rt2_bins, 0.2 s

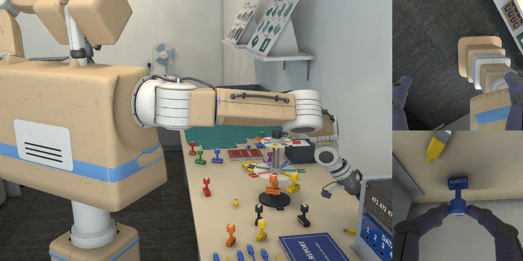R 473 -657 63, 27 -54 -80, 90 44 0, 20, tips 0 -18 146, 0 19 147. L 265 248 413, 0 0 -100, 0 -100 0, 126, tips 0 75 146, 0 -74 147. Base. Camera -649 -728 635, 82 49 -29, 50 -86 -3

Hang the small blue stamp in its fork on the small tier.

0 128 128 128 128 128 128 245 128 129 127 128 124 126 128 128 128 128 128 128 0 128 128 128 128 128 128 128 128 128
